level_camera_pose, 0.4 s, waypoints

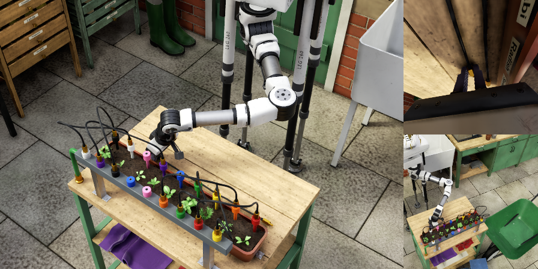R -173 1344 1201, -29 94 20, -60 -1 -80, 14. Base. Camera 2199, -1 72 70, 100 1 0
R457836550471594520440499420014 B500500500

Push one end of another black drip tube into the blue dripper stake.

R456829552473594518439497421000
